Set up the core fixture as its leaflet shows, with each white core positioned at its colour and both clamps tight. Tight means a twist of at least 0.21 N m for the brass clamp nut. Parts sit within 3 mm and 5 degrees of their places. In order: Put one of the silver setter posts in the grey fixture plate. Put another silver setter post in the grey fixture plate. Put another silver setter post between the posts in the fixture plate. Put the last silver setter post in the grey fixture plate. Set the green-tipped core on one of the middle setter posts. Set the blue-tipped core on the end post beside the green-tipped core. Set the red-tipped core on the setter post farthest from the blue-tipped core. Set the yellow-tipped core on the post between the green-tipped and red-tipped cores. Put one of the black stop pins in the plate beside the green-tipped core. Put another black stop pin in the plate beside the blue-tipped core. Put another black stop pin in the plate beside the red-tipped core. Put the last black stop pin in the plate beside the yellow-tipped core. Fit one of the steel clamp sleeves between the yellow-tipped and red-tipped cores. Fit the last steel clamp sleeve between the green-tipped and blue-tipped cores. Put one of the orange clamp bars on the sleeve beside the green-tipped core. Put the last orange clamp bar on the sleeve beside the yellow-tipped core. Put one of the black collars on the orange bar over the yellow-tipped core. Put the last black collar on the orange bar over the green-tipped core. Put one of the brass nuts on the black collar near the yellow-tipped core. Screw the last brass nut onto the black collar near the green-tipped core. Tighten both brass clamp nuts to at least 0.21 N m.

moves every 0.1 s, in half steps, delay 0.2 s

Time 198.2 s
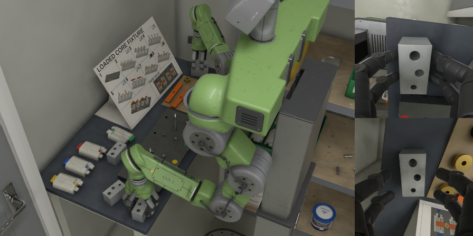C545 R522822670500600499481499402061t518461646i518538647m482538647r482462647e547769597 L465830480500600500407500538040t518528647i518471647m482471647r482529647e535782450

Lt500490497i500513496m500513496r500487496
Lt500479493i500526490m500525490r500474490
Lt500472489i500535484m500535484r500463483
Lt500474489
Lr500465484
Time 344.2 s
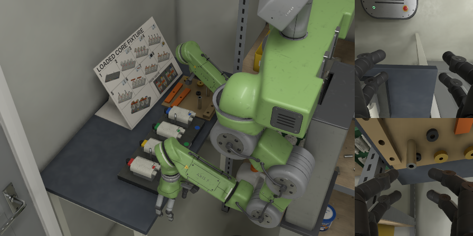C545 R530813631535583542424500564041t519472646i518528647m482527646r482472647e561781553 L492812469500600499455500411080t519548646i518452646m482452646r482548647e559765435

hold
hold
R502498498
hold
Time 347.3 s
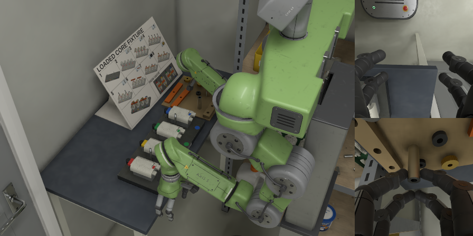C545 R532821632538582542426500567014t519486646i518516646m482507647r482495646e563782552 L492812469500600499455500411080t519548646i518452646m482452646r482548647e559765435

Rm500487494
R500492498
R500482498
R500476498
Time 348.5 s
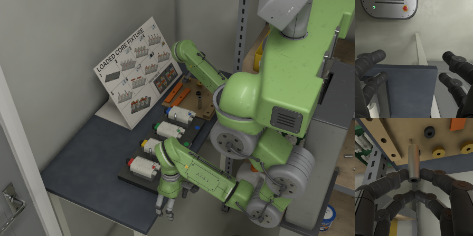C545 R525806627537582544424500565013t519487646i518515646m482507646r482496646e559780553 L492812469500600499455500411080t519548646i518452646m482452646r482548647e559765435

R414440429498488500500
R421448424500490500500
R430460405500488500500
R438474386498486502500
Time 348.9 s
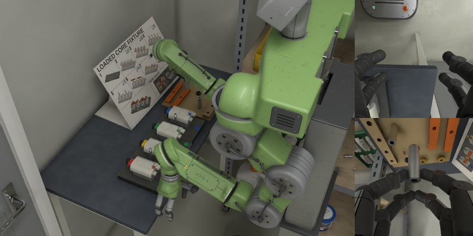C545 R507793612534582547419500558013t519487646i518515646m482507646r482496646e550773551 L492812469500600499455500411080t519548646i518452646m482452646r482548647e559765435

R448488376498486502500
R453496371500486500500
R453500371500486500500
R453500371498486502500
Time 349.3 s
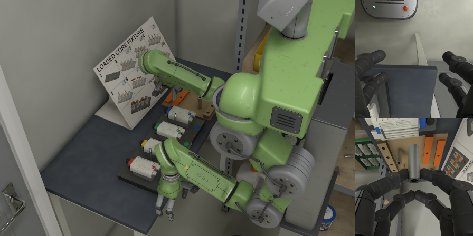C545 R495788592529582549414500551013t519487646i518515646m482507646r482496646e548759543 L492812469500600499455500411080t519548646i518452646m482452646r482548647e559765435

R453498371498486502500
R455498371498486500500
R456500369498486500500e466452455 Le500502500
R457500374498488502500
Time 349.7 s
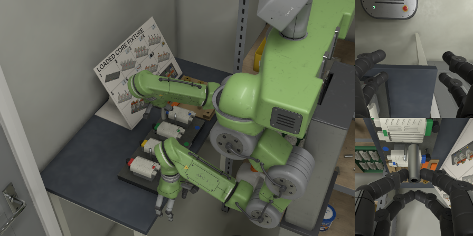C545 R485788565524582553409500542013t519487646i518515646m482507646r482496646e546750534 L492812469500600499455500411080t519548646i518452646m482452646r482548647e559765435

R459500382498488502500
R466506402498488502500
R477512437
R490516466498496502500
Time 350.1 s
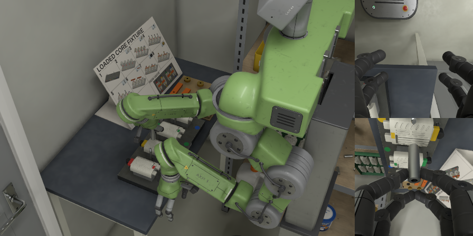C545 R475789537519581555405501532013t519487646i518515646m482507646r482496646e538743524 L492812469500600499455500411080t519548646i518452646m482452646r482548647e559766435

R498510487
hold
hold
hold
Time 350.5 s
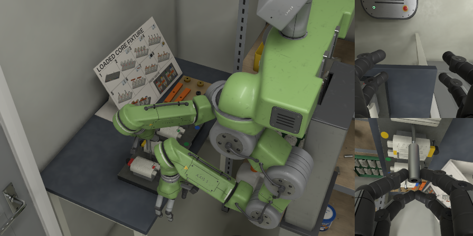C545 R472791530517582555404501529013t519487646i518515646m482507646r482496646e535744520 L492812469500600499455500411080t519548646i518452646m482452646r482548647e559766435

hold
hold
R504502503
R505506507
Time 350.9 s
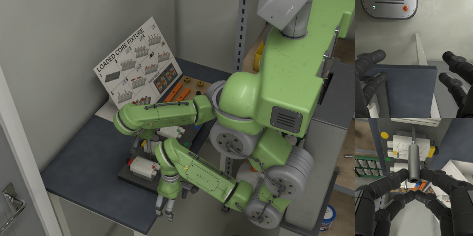C545 R472791530517582555404500529013t519487646i518515646m482507646r482496646e535744520 L492812469501600500455500411080t519548646i518452646m482452646r482548647e559766435

R504506509
R504506509
R505506507
R505508507
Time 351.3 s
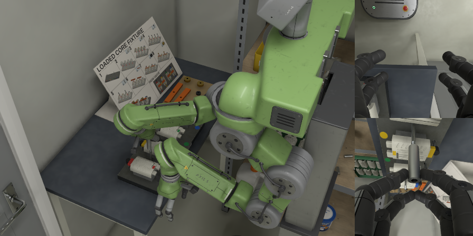C545 R472792531517582555404501529013t519487646i518515646m482507646r482496646e535745520 L492812469501600500455500411080t519548646i518452646m482452646r482548647e559766435

R505506505
R504506503
R502506498
R502506498
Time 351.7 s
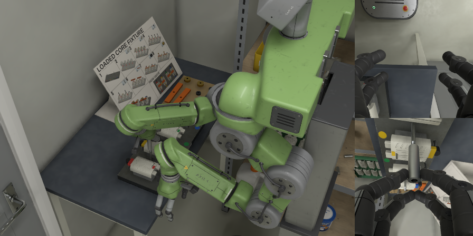C545 R473794532517582555404501529013t519487646i518515646m482507646r482496646e536747521 L492812469501600499455500411080t519548646i518452646m482452646r482548647e559766435

R502504498
Re504480501
hold
R504498501
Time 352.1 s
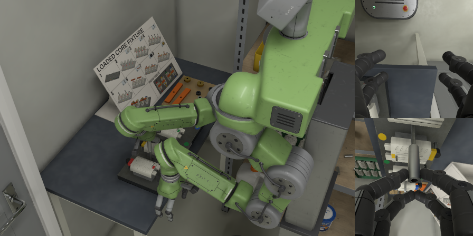C545 R472796532517582555404501529013t519487646i518515646m482507646r482496646e535748521 L492812469500600499455500411080t519548646i518452646m482452646r482548647e559766435

hold
R504506501
R502524500
R502540500
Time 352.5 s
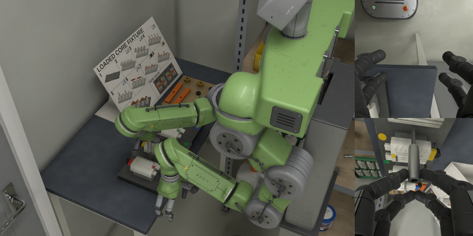C545 R473796532517582555404500529013t519487646i518515646m482507646r482496646e536748521 L492812469500600499455500411080t519548646i518452646m482452646r482548647e559766435

R504550501
R504554501
R504556501
R504552501
